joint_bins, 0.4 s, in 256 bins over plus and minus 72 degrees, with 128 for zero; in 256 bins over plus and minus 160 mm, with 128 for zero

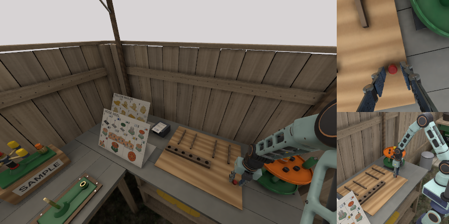R joints -7 36 4 117 -6 23 1, 467 82 41, 6 2 -100, 25 -97 0, 39. Torso joints 424. Base. Camera -12 191 728, 64 52 -57, 63 -77 0

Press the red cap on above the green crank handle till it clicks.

128 129 128 128 128 128 128 1 128 128 128 128
